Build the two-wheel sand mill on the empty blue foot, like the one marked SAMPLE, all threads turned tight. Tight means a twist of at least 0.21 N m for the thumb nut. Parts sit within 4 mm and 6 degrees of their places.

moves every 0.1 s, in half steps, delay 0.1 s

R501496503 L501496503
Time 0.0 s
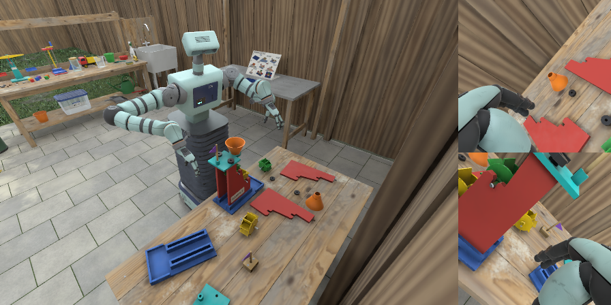C536 R449661446500600500567500426081t513490603i518589604m503590605e361604478 L551637507501600500432500574080t513510603i518411604m503410605e556635582

R501474503500498500500t500505501i500495501m500495500
R503442502500492500500
R511414502500486500500i500494501m500495500
R516390501500480500500t500505500i500496500m500495500
R526382501500476500500t500507501i500497501m500498500 L499498504
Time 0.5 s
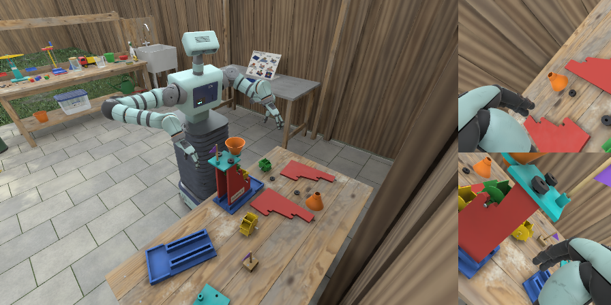C536 R452641445500600500576500435073t513497604i518581606m503583605e362593479 L551637507500600500432500574080t513510603i518411604m503410605e556635582

R536382501500476500500t500520501i500488501m500494500
R554394499500476500500t500505501i500497500m500498500
R574406498500476500500t500513500i500491500m500494500
R592422498498476499500t500490499i500506499m500501500
R604434497498474499500i500506499
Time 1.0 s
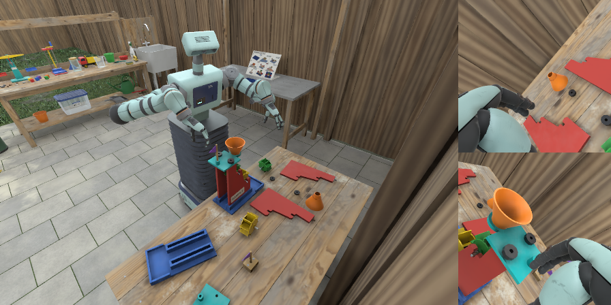C536 R468618444500600501588500452055t513509606i518574606m503578605e380600467 L551637507501600501432500574080t513510603i518411604m503410605e556635582

R609436497498474499500 L499496504
R606434498498476499500
R588438500497482498500
R563444500497490498500
R536460501
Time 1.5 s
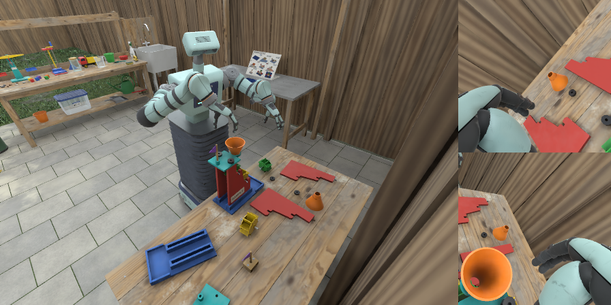C536 R494602443499600500596501470070t513498605i518581605m503581605e411596461 L551638507500600500432500574080t513510603i518411604m503410605e556635582

R512482501
hold
hold
hold
hold
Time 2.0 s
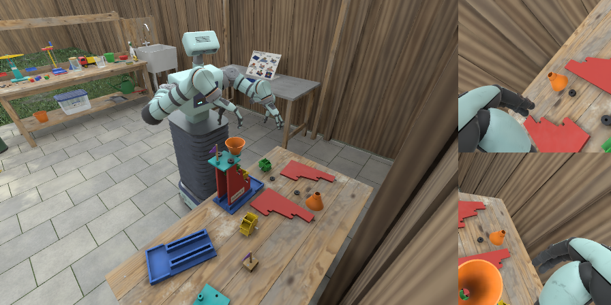C536 R496600442500600500595500470070t513498605i518581605m503581605e413595461 L551637507500600500432500574080t513510603i518411604m503410605e556635582

R499496504
R499494504
R499494504
hold
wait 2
B502495504
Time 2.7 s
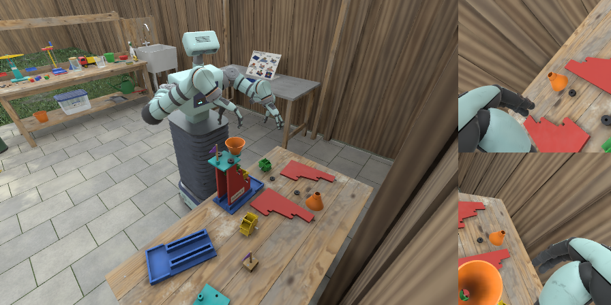C536 R496600443500600500595500470070t513498605i518581605m503581605e413595461 L551637507500600500432500574080t513510603i518411604m503410605e556635582

B504486511
R497498498 B507477518
B509469524
B512462531
B515455537
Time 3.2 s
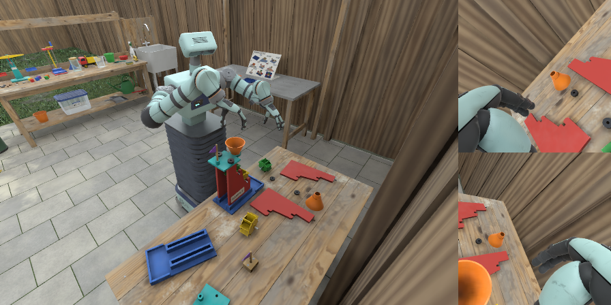C536 R500599435500600500597500477070t513498605i518581605m503581605e416595447 L550637503500600500427500568080t513510603i518411604m503410605e549635579

B517448541
B518444545
B520440548
B521437550
B522436551
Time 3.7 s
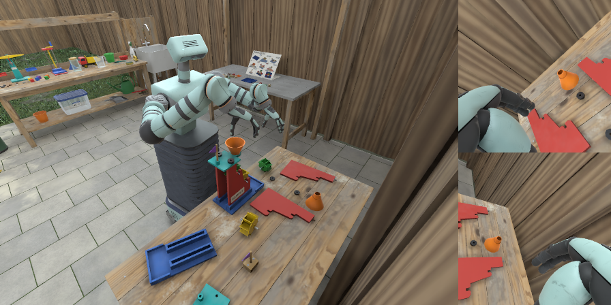C536 R511599418500600500600500495070t513498605i518581605m503581605e427595415 L549637495500600500416500554080t513510603i518411604m503410605e535635569

B522436552
B522437551
B521439549
B519443546
B517448542
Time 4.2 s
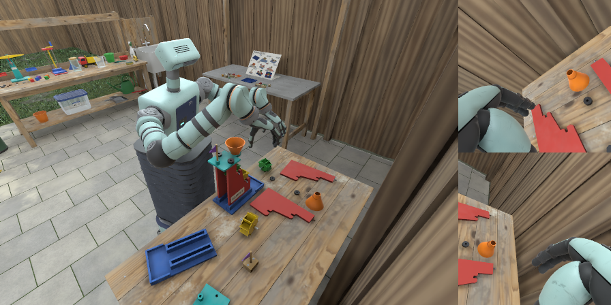C536 R528600402500600500599500514070t513498605i518581605m503581605e445595384 L550637484500600501407500537080t513510603i518411604m503410605e522635555

B515453537
B513460532
B510467526
B508475520
B505484513
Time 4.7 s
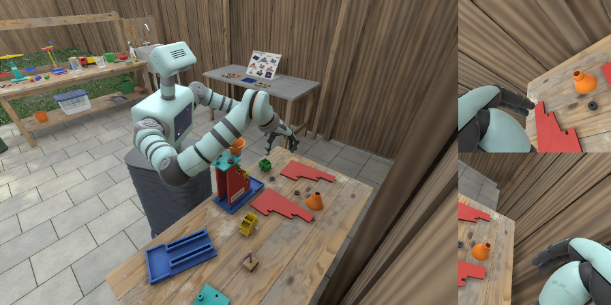C536 R538600394500600500597500525070t513498605i518581605m503581605e458595367 L551637478500600501404500526080t513510603i518411604m503410605e515635546

B502493506
hold
hold
hold
hold
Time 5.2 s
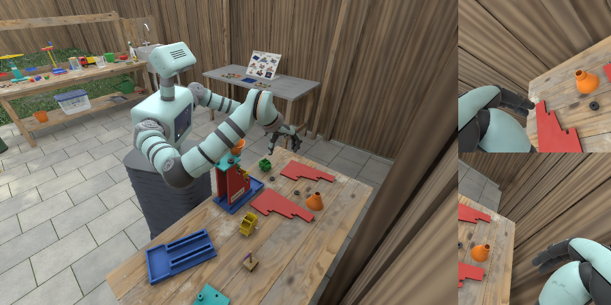C536 R539599395500600500596500526070t513498605i518581605m503581605e460595365 L551637479500600500403500525080t513510603i518411604m503410605e515635545

hold
hold
hold
hold
R498500503 L498500503
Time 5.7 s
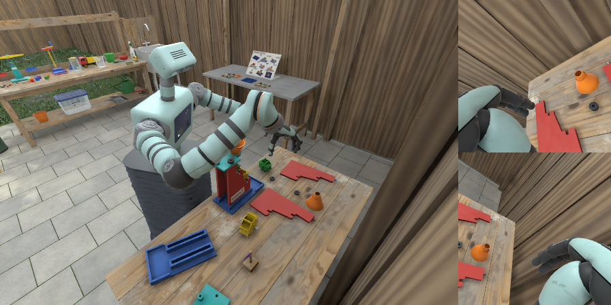C536 R539600394500600500596500526070t513498605i518581605m503581605e460595365 L551637479500600501403500525080t513510603i518411604m503410605e515635545

R500512500e503508499 L499510502e511492515
R502528501e503520495 L500526500e524488529
R502540501501500503500e506532492 L502540501501500503500e528498529
R502550501e505540489 L502548501e528504527
R502550501e504544488 L499550502e525510524
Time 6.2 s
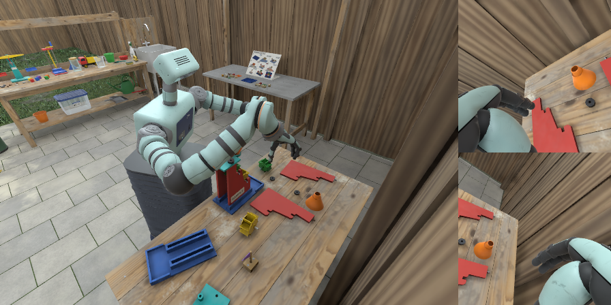C536 R540610394499600500596501526070t513498605i518581605m503581605e460602363 L552647478499600501403499525080t513510603i518411604m503410605e520634551

R499540502e507542490 L497540501e524512519
R496534502e508540491 L496534502e524514511
R496538502e508542491 L496538502e524516511
R497538501e511544491 L497538501e523516509
R497536501e511544491 L499536502e522514508
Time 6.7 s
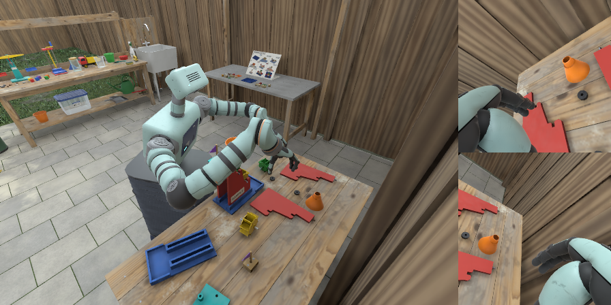C536 R540622394499600500596501526070t513498605i518581605m503581605e461613359 L552660478499600501403499525080t513510603i518411604m503410605e527638556

R498532503e510540492 L499532502e522512508
R496532502e510540492 L496532502e523512506
R494532501e511542491 L496532502e523508506
R493526503e513542492 L496526502e521502505
R493512503499500497500e511532495 L496512502e517494504
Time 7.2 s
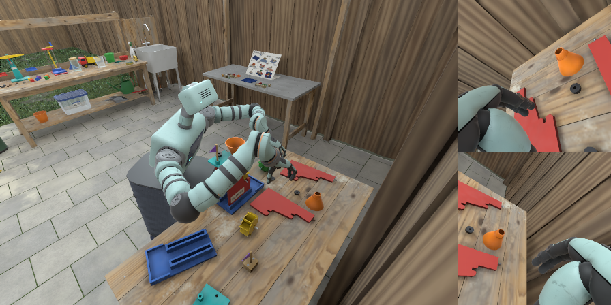C536 R540632394499600500596501526070t513498605i518581605m503581605e462624356 L552670479499600501403499525080t513510603i518411604m503410605e533640558

R492496504e506512499 L496496502499500497500e507482505
Le500486500
hold
hold
L500502500
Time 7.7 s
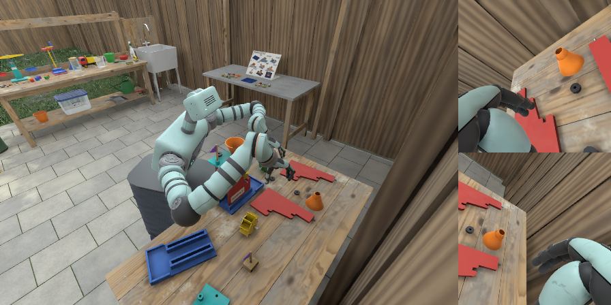C536 R539632395501600500596499526070t513498605i518581605m503581605e462625356 L551669479501600501403500525080t513510603i518411604m503410605e533636559

R502498501
R492476512500498500500
R481452528500494500500
R467454558500490500500
R460470586500488500500
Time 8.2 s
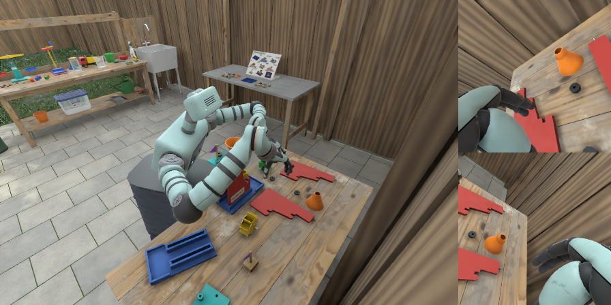C536 R534624404501600500595499532070t513498605i518581605m503581605e463621358 L551670479500600501403500525080t513510603i518411604m503410605e533636559

R488484599500486500500
R528492597500486500500
R565500581502486501500
R588510563502486501500
R592534539501484498500
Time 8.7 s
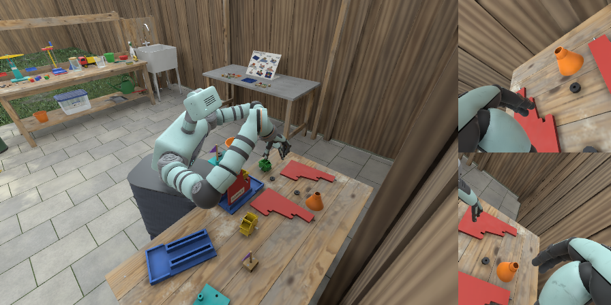C536 R546624424499600500590501543070t513498605i518581605m503581605e481619370 L552670479500600501403500525080t513510603i518411604m503410605e533637559

R585558522499484497500
R573580504501486498500
R562592492501486498500
R552600485501486498500
R545602480499486497500
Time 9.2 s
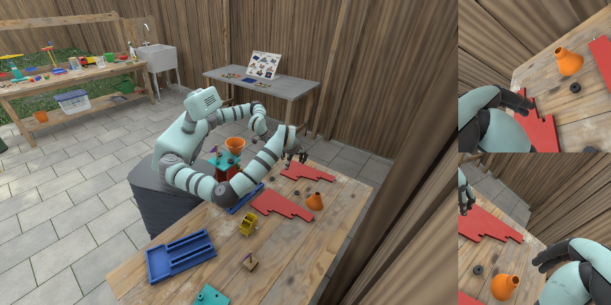C536 R567649425499600500582500557070t513498605i518581605m503581605e491635377 L552670479500600501403500525080t513510603i518411604m503410605e533636559

R542602478499486497500
R538602477500486500500
R538604477500486500500
R536602479499486497500
R532604481499488497500
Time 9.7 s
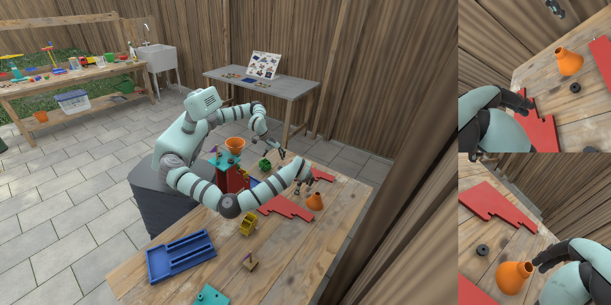C536 R578678419500600501574500567070t513498605i518581605m503581605e494652381 L552670479500600501403500525080t513510603i518411604m503410605e533636559

R526602484500488500500
R515586489500490500500
R506566495
R500536500
R497508501
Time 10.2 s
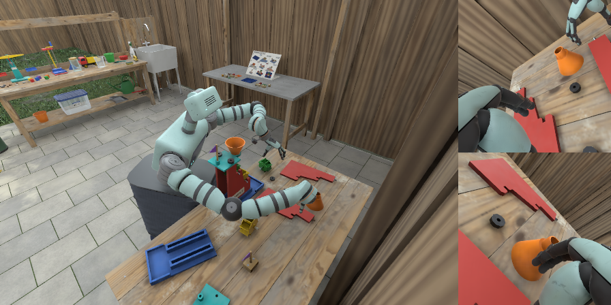C536 R582697417499600501570500571070t513498605i518581605m503581605e495661386 L552670479500600501403500525080t513510603i518411604m503410605e533636559

R497498501498500499500
R497496501
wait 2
R496496499
hold
R496496499
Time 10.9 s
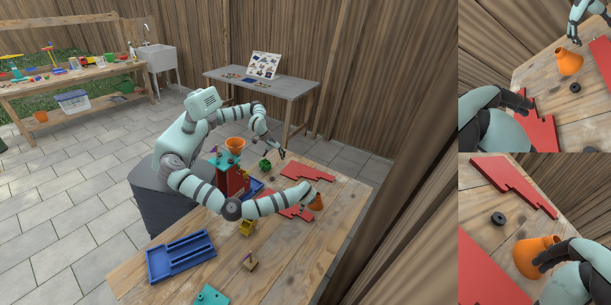C536 R581697417500600500570500571070t513498605i518581605m503581605e495661386 L552670479500600501403500525080t513510603i518411604m503410605e533636559

hold
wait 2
Re504486501
Re503472495
Re505468493
Re505466496
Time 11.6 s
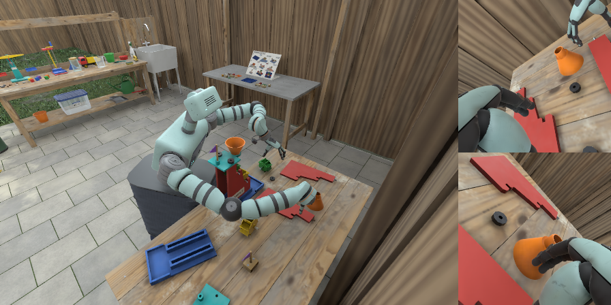C536 R581697416500600500570500571070t513498605i518581605m503581605e495656384 L552670479500600501403500525080t513510603i518411604m503410605e533636559

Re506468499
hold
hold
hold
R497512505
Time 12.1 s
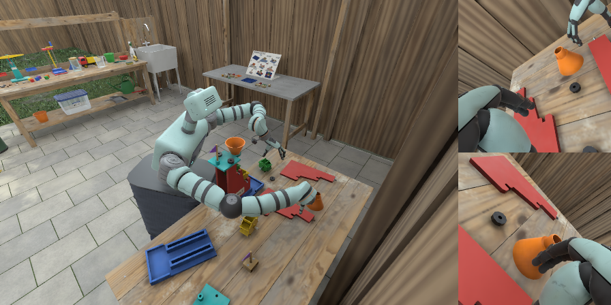C536 R581697416500600500570500571070t513498605i518581605m503581605e495652383 L552670479500600501403500525080t513510603i518411604m503410605e533636559

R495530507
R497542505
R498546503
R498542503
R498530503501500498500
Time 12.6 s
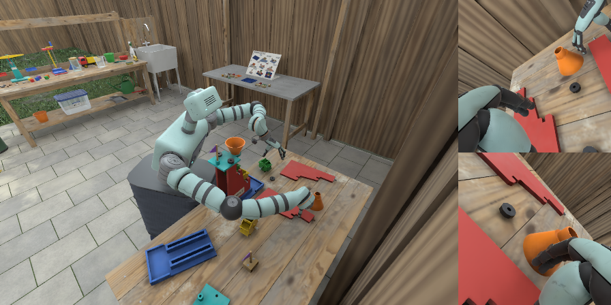C536 R581707417500600500570500571070t513498605i518581605m503581605e495658385 L552670479500600501403500525080t513510603i518411604m503410605e533636559

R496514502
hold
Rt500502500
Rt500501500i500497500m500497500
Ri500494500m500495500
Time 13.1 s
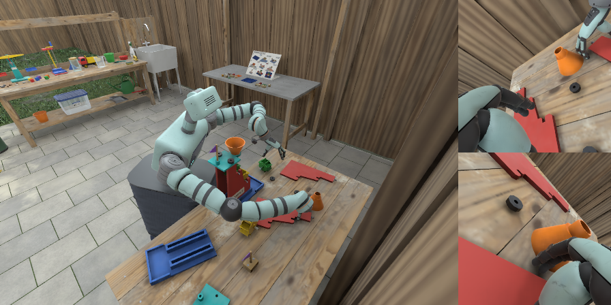C536 R581710418501600501570499571072t512496604i518581605m503581605e495660385 L551670479500600501403500525080t513510603i518411604m503410605e533636559

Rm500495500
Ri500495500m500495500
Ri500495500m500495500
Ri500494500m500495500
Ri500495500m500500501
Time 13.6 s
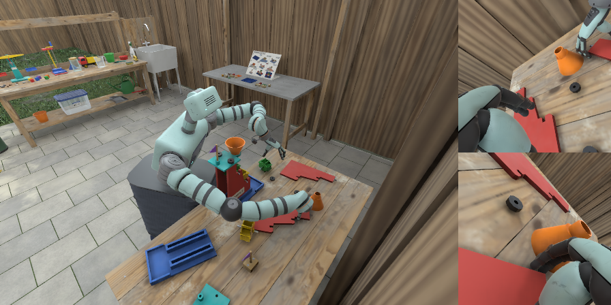C536 R581710418501600501570499572065t512496604i518572605m503576605e495660385 L552670479500600501403500525080t513510603i518411604m503410605e533637559

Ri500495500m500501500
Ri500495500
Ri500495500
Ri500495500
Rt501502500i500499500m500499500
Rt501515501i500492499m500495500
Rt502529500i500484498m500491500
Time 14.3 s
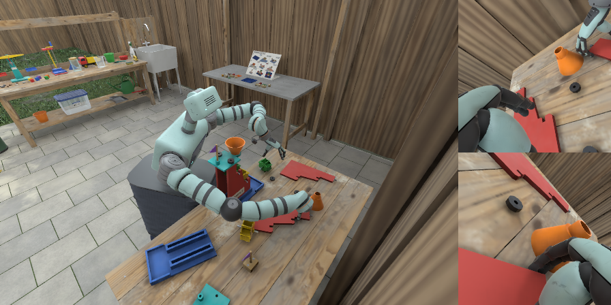C536 R581710418501600501570499572063t512497604i518567605m503577605e495660385 L552670479500600501403500525080t513510603i518411604m503410605e533637559

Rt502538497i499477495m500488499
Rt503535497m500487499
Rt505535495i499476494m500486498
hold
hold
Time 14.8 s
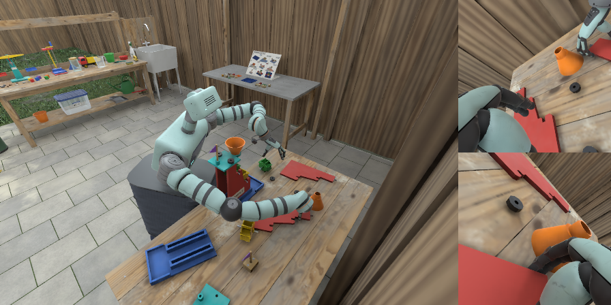C536 R581710418501600501570499572054t510503605i518565605m503574605e495660385 L552670479500600501403500525080t513510603i518411604m503410605e533637559

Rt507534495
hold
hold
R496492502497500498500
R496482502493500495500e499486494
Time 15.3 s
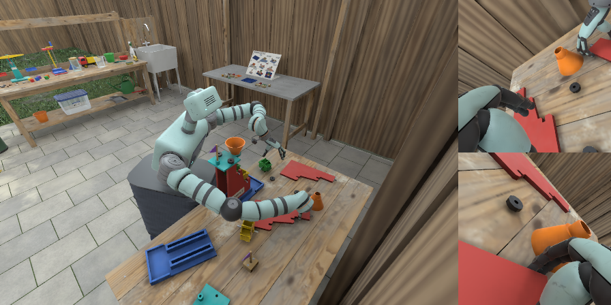C536 R581710418501600500570499572054t510503605i519565605m503573605e495659385 L552670479500600501403500525080t513510603i518411604m503410605e533637559

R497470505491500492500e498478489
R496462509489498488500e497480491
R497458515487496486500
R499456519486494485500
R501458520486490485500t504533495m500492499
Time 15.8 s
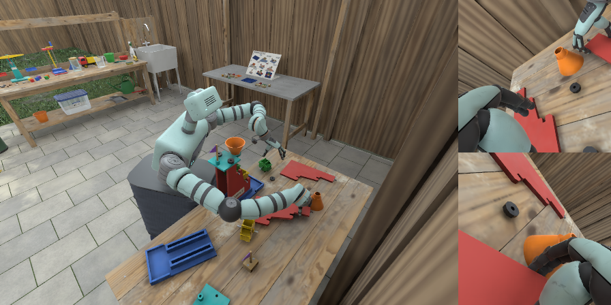C536 R582701420513599489567499575052t514504605i519565605m503571605e494653381 L551670479500600501403500525080t513510603i518411604m503410605e533636559

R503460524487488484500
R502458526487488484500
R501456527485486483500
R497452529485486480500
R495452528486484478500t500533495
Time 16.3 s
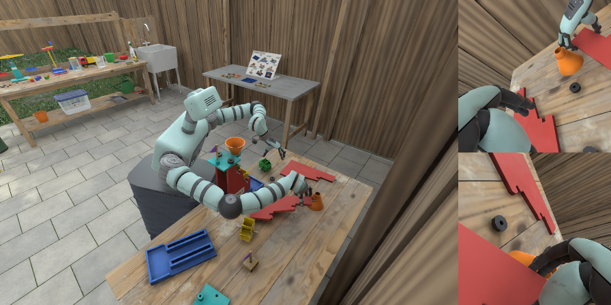C536 R583690427531593480557499582051t516504605i519565605m503570605e494648380 L552670479500600501403500525080t513510603i518411604m503410605e533636559

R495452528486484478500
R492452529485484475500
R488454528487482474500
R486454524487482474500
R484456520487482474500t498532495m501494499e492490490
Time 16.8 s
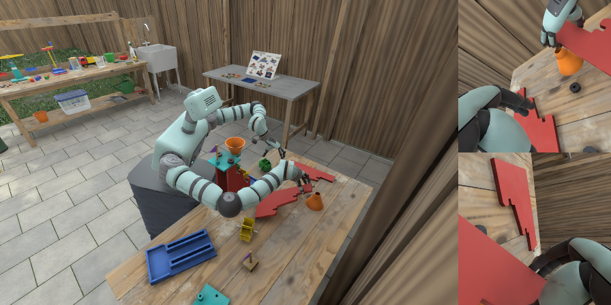C536 R583678434554581476543498590050t516505605i518565605m503569605e492645378 L552670479500600501403500525080t513510603i518411604m503410605e533636559

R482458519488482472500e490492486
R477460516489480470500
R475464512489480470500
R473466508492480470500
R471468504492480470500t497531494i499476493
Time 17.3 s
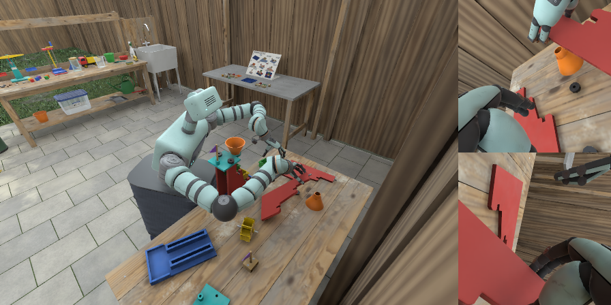C536 R577666438580557481524498597049t515505605i518565605m504568605e487645371 L552670479500600501403500525080t513510603i518411604m503410605e533637559

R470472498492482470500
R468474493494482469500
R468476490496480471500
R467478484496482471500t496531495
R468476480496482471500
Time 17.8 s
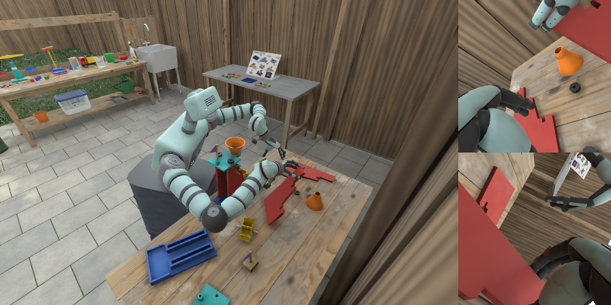C536 R571659437594534493508498600048t515506605i518565605m504568605e477649363 L552670479500600501403500525080t513510603i518411604m503410605e533637559

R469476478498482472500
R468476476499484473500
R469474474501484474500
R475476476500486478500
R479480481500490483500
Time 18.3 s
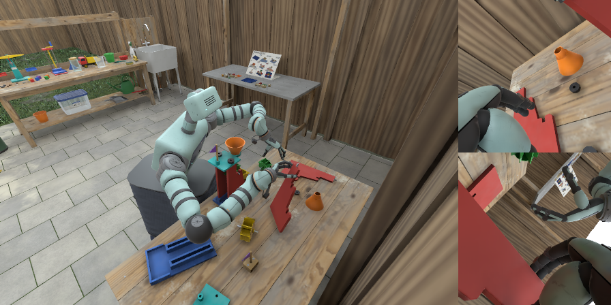C536 R563653430599509508492498600048t513506605i518565605m504568605e465648355 L552670479500600501403500525080t513510603i518411604m503410605e533637559

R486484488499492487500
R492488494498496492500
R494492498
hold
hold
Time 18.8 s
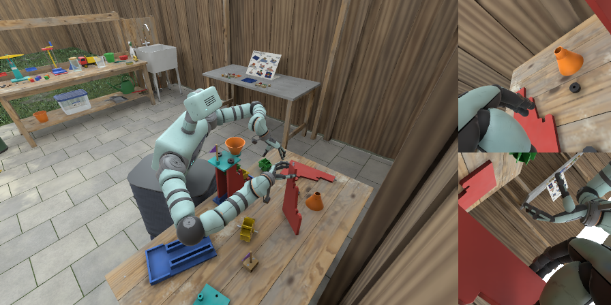C536 R560650428599500512488499599048t512506605i518565605m504568605e462646354 L552670479500600501403500525080t513510603i518411604m503410605e533637559

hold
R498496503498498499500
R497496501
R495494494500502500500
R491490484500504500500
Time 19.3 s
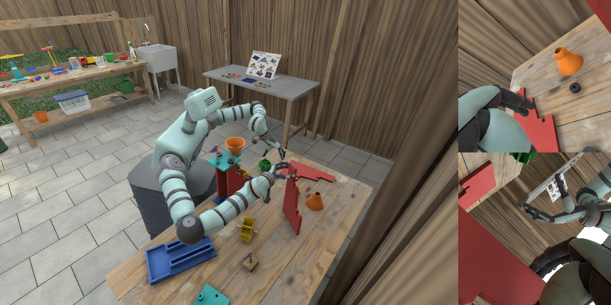C536 R560650427599500513487499599048t512506605i518565605m504568605e462646353 L552670479500600501403500525080t513510603i518411604m503410605e533637559

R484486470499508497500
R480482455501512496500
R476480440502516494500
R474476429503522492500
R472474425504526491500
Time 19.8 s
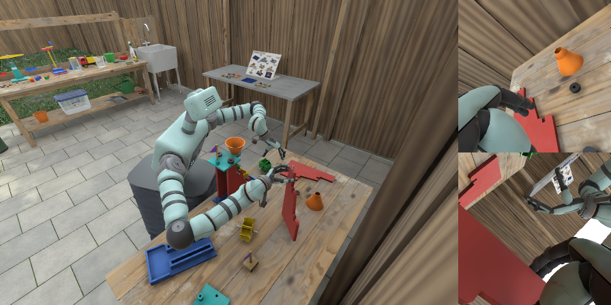C536 R556646414600497502498498600048t512506605i518565605m504568605e450650350 L552670479500600501403500525080t513510603i518411604m503410605e533637559

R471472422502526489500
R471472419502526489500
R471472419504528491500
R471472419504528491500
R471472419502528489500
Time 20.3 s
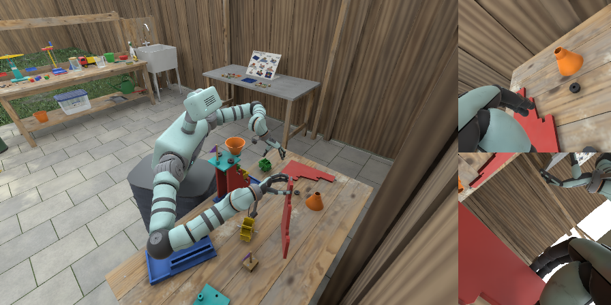C536 R548639391597489477522493597048t512506605i518565605m504568605e434658348 L551670479500600501403500525080t513510603i518411604m503410605e533637559

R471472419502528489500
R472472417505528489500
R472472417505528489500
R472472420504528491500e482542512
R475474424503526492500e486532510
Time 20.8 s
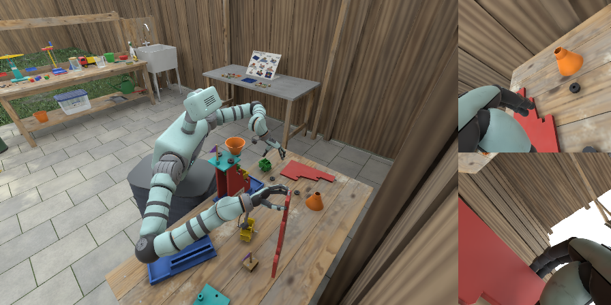C536 R540633367587482453545486588048t512506605i518565605m504568605e424667350 L551670478500600501403500525080t513510603i518411604m503410605e533637559

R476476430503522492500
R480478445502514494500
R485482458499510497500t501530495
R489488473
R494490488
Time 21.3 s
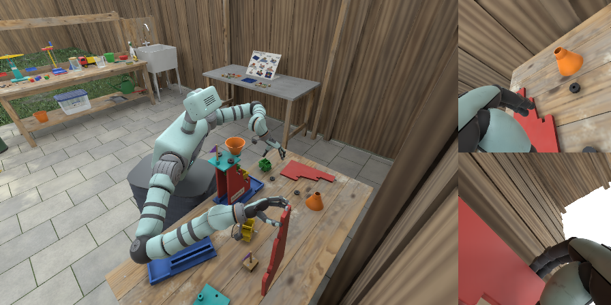C536 R535628351578480441557483581048t511506605i518565605m504568605e420667350 L551670478500600501403500525080t513510603i518411604m503410605e533637559

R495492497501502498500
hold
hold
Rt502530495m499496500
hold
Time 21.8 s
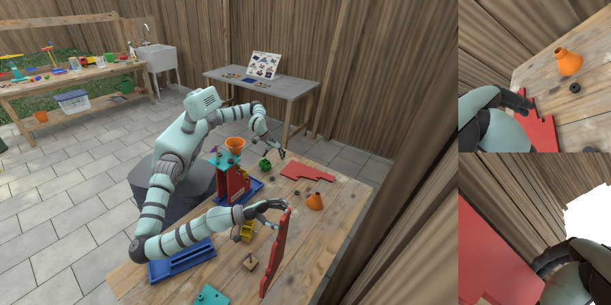C536 R534628350577480440557481580048t511506605i518565605m504568605e420667350 L552670478500600501403500525080t513510603i518411604m503410605e533637559

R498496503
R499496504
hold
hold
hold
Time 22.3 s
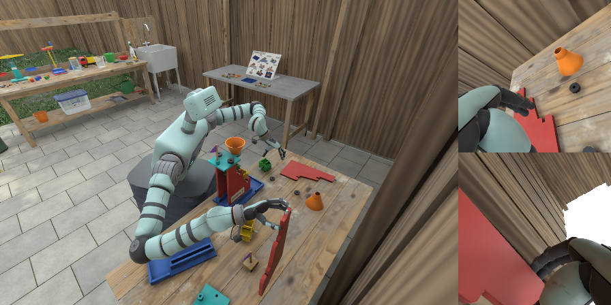C536 R534628350577480440557482580048t513505605i518565605m504568605e420668350 L552670478500600501403500525080t513510603i518411604m503410605e533637559

R495486504 L496488502e497484501
R492466504498500499500e495460497 L495470504498500499500e487450505
R491450506e491436499 L495452504e478426507
R492446504e494432501 L493446503e476422503
R496456502e498440503 L496456502e478436500
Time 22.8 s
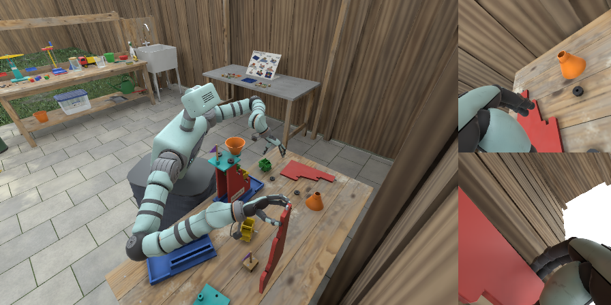C536 R533618350577479440557481580048t513505605i518565605m504568605e418656350 L551661479501600500403501525080t513510603i518411604m503410605e529621560

R503474499e501454503 L502474501e484456499
R507492500501500503500e503474502 L504494501e492478497
R506504502e506490499 L503506502501500503500
Re504496498
hold
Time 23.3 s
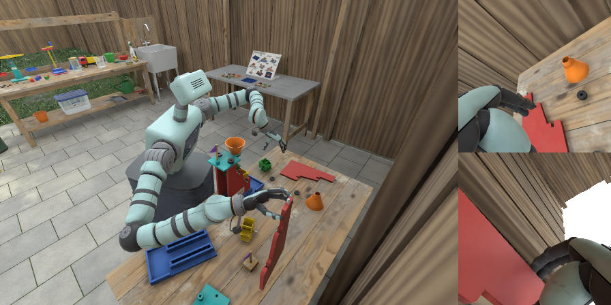C536 R534617350577480440557482580048t513505605i518565605m504568605e418650351 L551659478499600501403499525080t513510603i518411604m503410605e527615560

hold
hold
B498505494
B494514483
B490526469
